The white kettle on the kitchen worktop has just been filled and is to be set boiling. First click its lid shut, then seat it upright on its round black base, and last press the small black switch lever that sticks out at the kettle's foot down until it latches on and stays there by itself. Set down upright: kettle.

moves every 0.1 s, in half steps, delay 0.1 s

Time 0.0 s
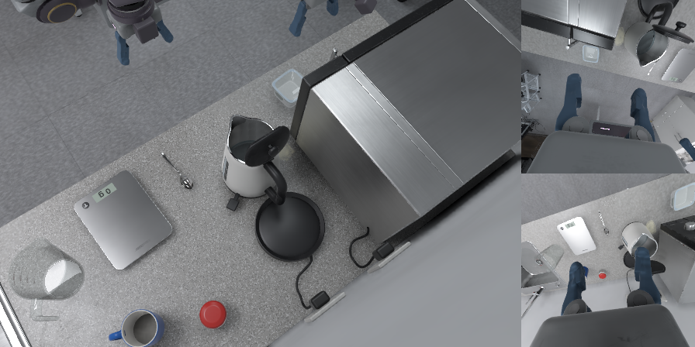C569 R452662373500600500581500558072e396609381 L528660390500600500419500442072e507611446

hold
B505500500
B518500500
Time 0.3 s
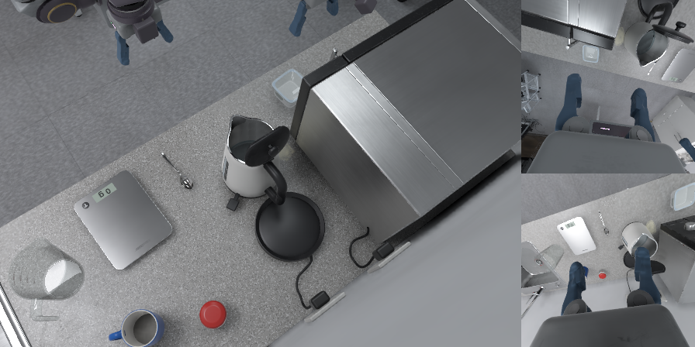C569 R452662373500600500581500558072e396609381 L528660390500600500419500442072e507611445

B534500500
B545500500
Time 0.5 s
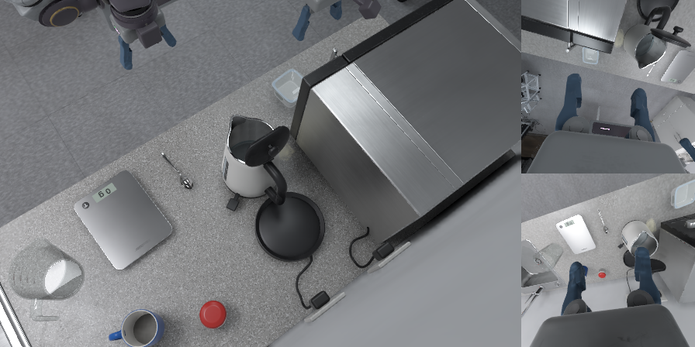C569 R456662368500600500581500558072e400609375 L532660384500600500419500442072e511611440

B547500500
B541500500
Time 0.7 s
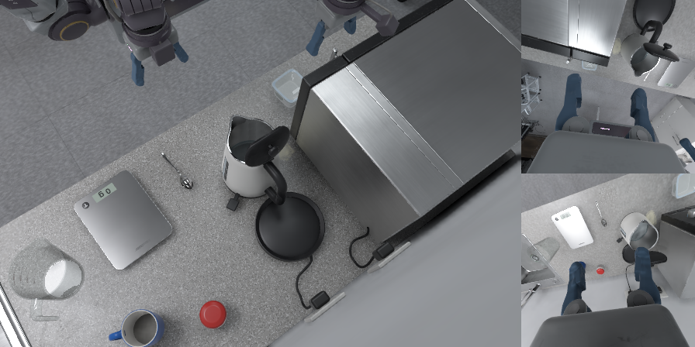C569 R463662359500600500581500558072e406609367 L538660376500600500419500442072e518611431

B527500500
B511500500
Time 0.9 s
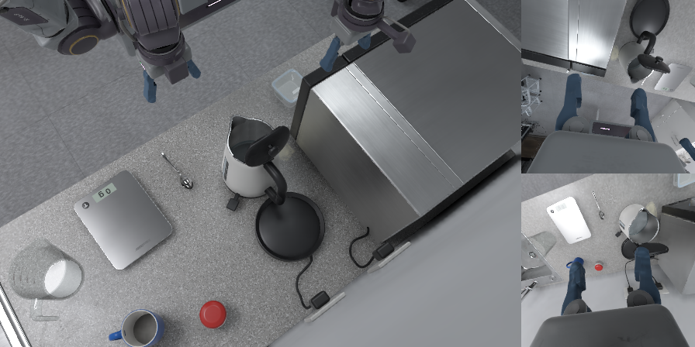C569 R467661353500600500581500558072e410609361 L542660370500600500419500442072e522611426

hold
hold
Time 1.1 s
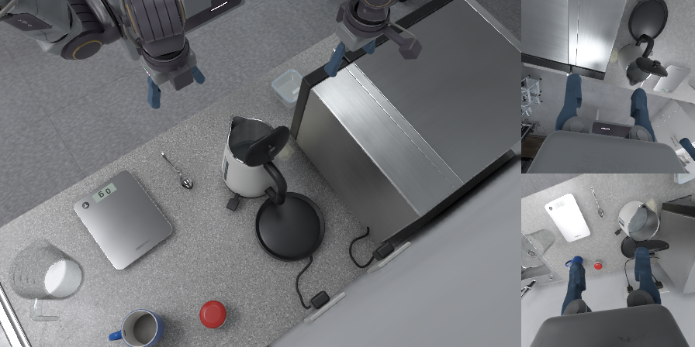C569 R467662353500600500581500558072e411609361 L542660370500600500419500442072e522611425

hold
hold
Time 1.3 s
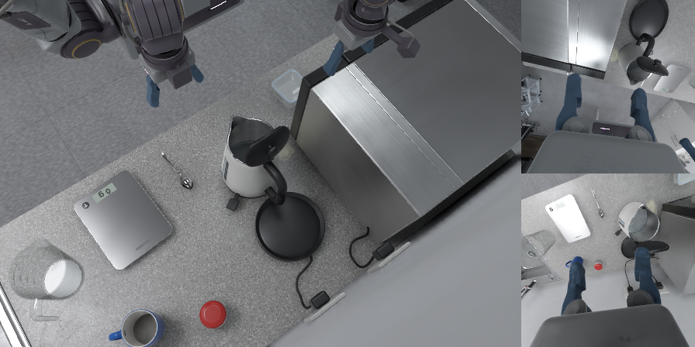C569 R467662353500600500581500558072e410609361 L542660370500600500419500442072e522611425

hold
R519510483504510498460e512502496
R537522463508520496460e529506485
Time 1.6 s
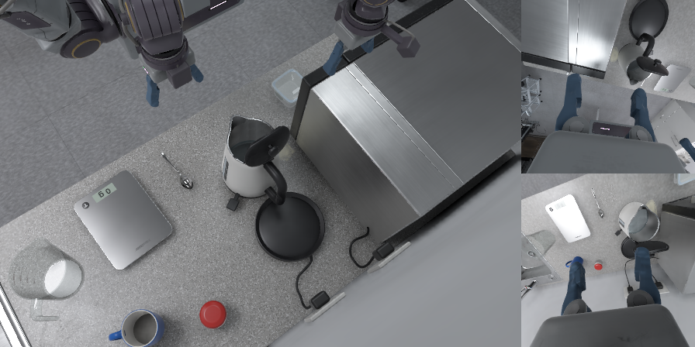C569 R467662353500600500581500558072e411609361 L542660370500600500419500442072e522611426

R560534442512530494460
R573540429514538491460
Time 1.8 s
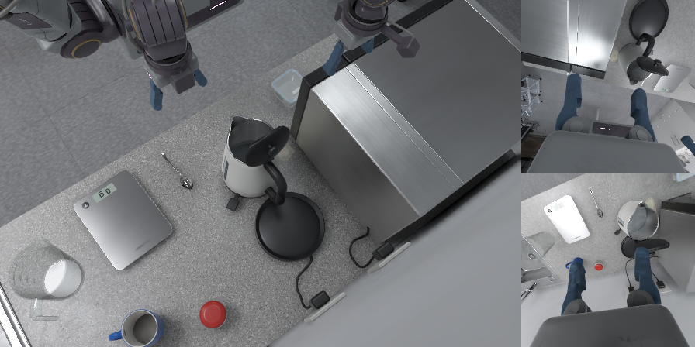C569 R470664350501600503585498553067e414610359 L542660370500600500419500442072e522611425

R581546421514542491460
R583548417514544489460
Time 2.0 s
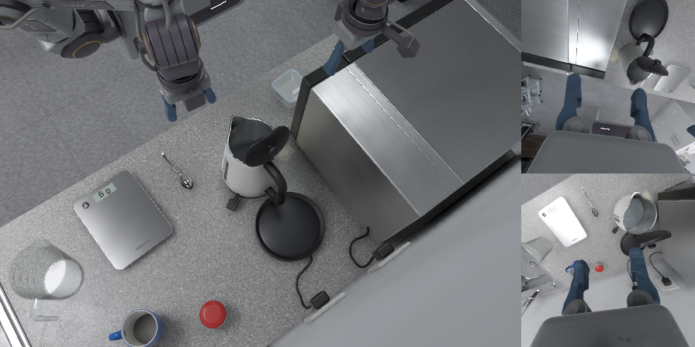C569 R477667344504600507590494543050e420612355 L542660370500600500419500442072e522611425

R585550415514544489460
R583550417516544489464
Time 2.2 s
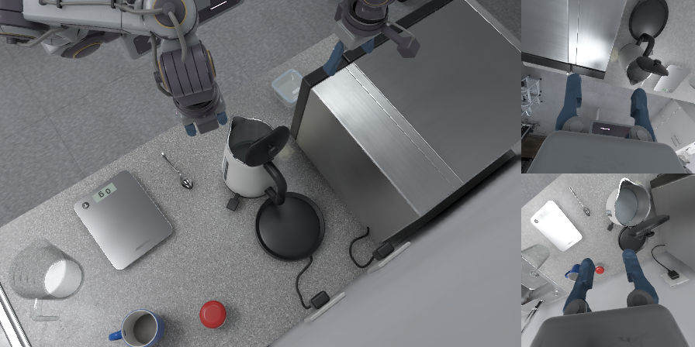C569 R484671337507599511594490531032e426615351 L542660370500600500419500442072e522611425

R581554427516546489500
R578558445514546489500
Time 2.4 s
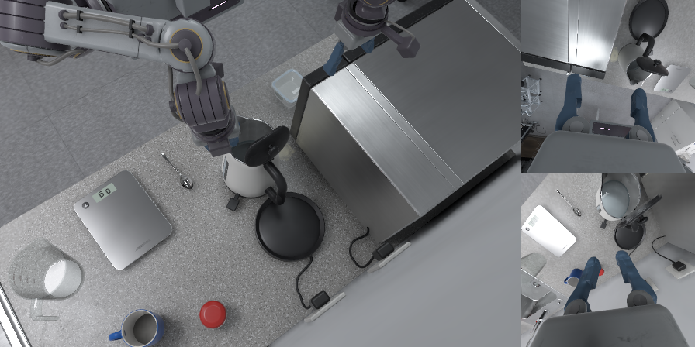C569 R490675330511598515597486519014e433620348 L542660370500600500419500442072e522611425

R571566471514546489500
R566574498514544489500
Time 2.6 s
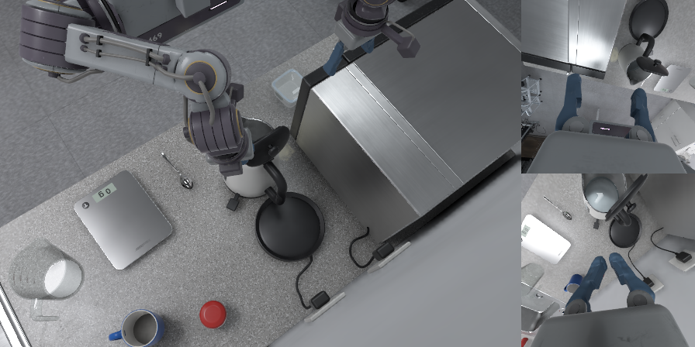C569 R497680326516597518598483505000e437625344 L542660370500600500419500442072e522611425

R557580526516544489500
R550582546516542489500
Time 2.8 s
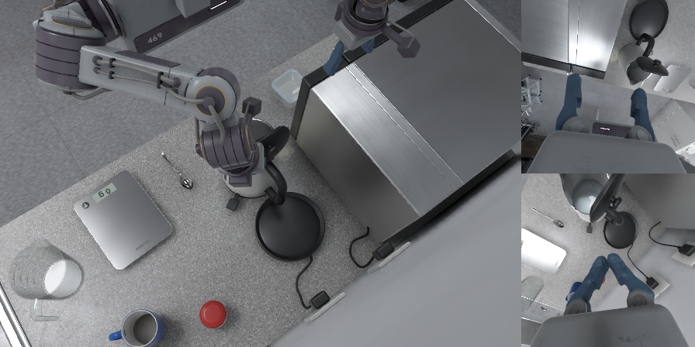C569 R502686326521596519598481492000e437630340 L542660370500600500419500442072e522611425

R540572549514536491500
R530556543510528492500
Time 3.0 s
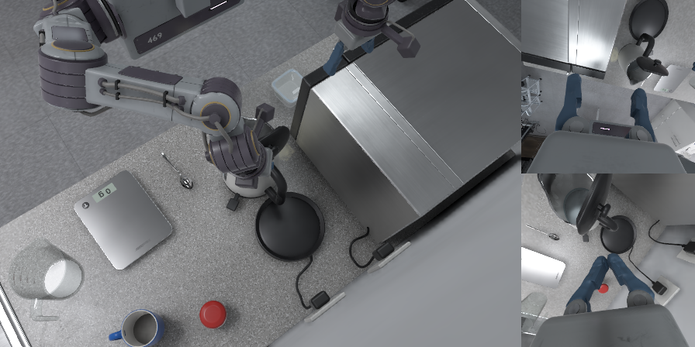C569 R506693330525594521596479480000e436635336 L542660370500600500419500442072e522611425

R519534527506518494500
hold
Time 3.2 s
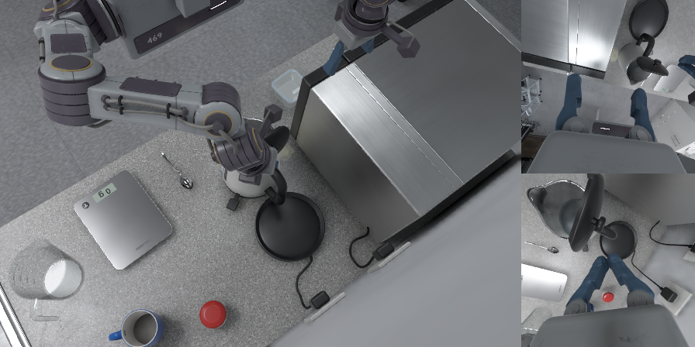C569 R508697333529593522593478472000e436638335 L542660370500600500419500442072e522611425

hold
hold
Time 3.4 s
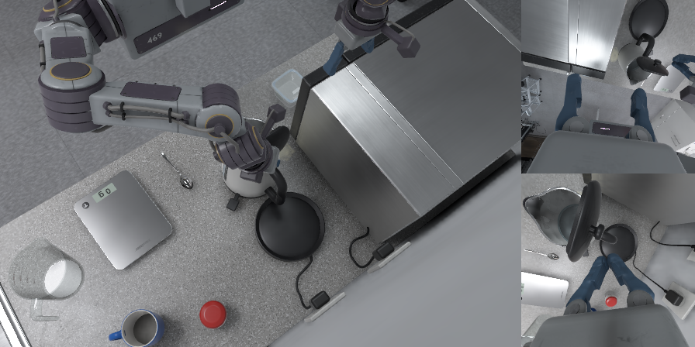C569 R509699334530593521592477470000e436639334 L542660370500600500419500442072e522611425

hold
R485514519506510498500
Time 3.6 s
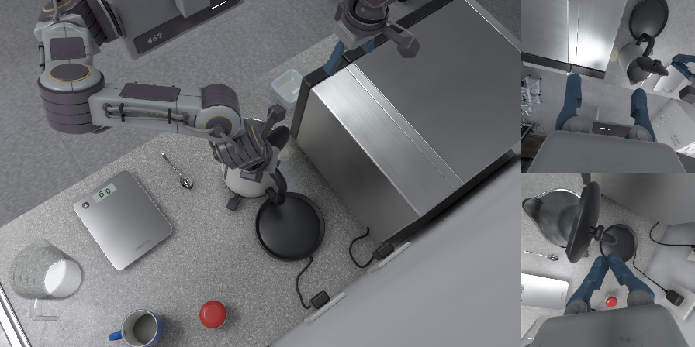C569 R509699334530593522592477469000e435639334 L542660370500600500419500442072e522611425

R473528539514520497500
R462536557520528495500
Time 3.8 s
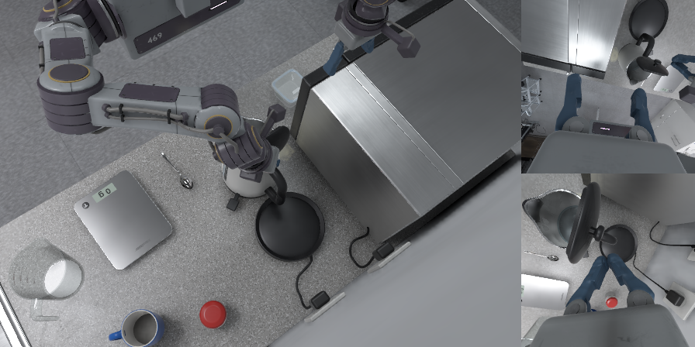C569 R508700336531592522591477467000e432640332 L542660370500600500419500442072e522611425

R460534563522532495500
R460530563524534495500
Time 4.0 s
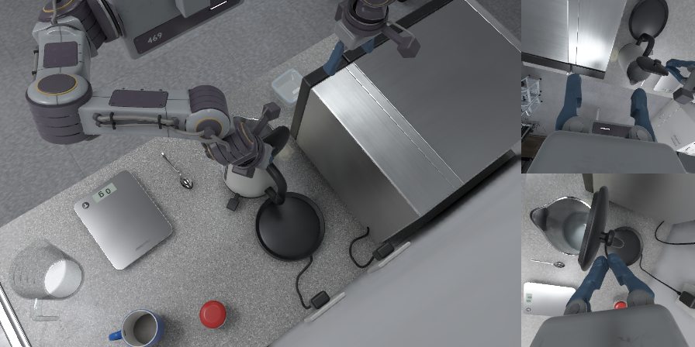C569 R505703341535590525588478458000e427644329 L542660370500600500419500442072e522611425

R464528559526536495500e441550476
R468530553528534495500e445554478
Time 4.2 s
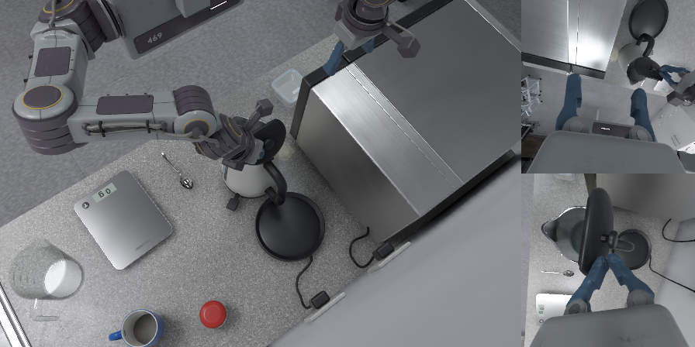C569 R502705346538588527583480448000e422648327 L542660370500600500419500442072e522611425

R472534547530534495500
R474542543532532495500
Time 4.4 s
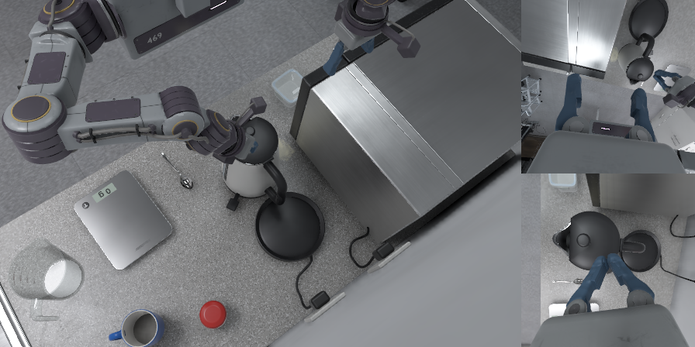C569 R499708350543586530577483438000e418652326 L542660370500600500419500442072e522611425

R477548537530530495500
R481548529526524497500
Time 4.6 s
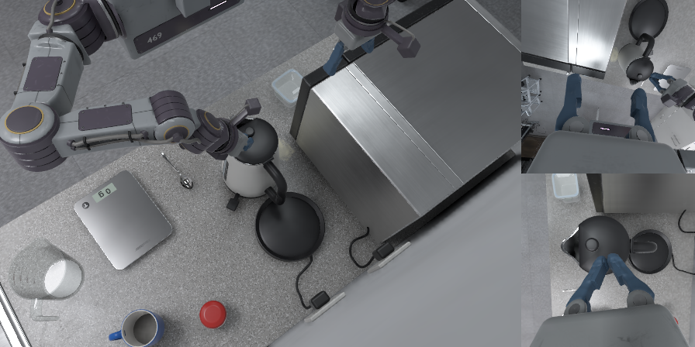C569 R497711354547582533571488430000e414657325 L542660370500600500419500442072e522611425

R485546521520520497500
R489542516514514499500
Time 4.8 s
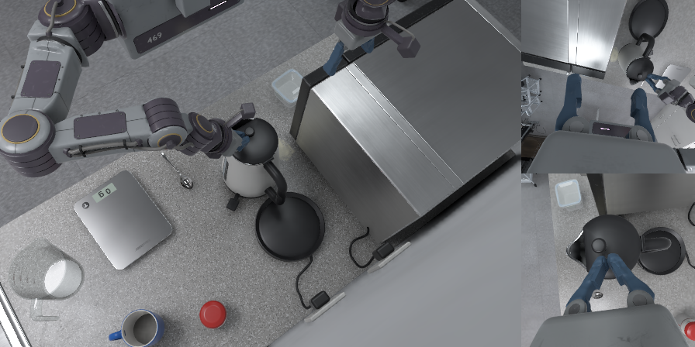C569 R496715356550579535565492425000e411660324 L542660370500600500419500442072e522611425

R492538512510510498500
R494526506
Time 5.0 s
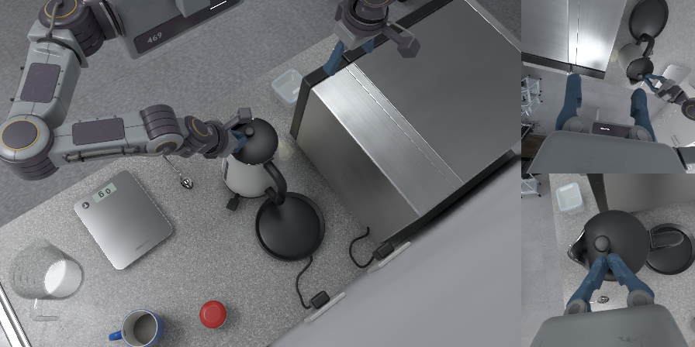C569 R495719357552578536562495422000e410663324 L542660370500600500419500442072e522611425

hold
hold
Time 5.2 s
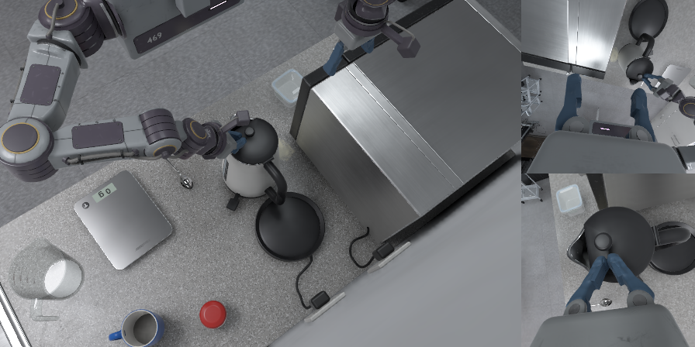C569 R495720358553576537561496421000e409663324 L542660370500600500419500442072e522611426

hold
R493496482508506502540
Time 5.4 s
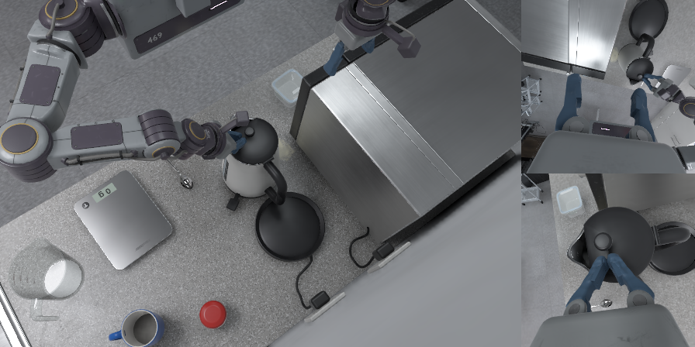C569 R495720358553576537561496421000e409663324 L542660370500600500419500442072e522611426

R491480462518512501540
R494480440528520499540
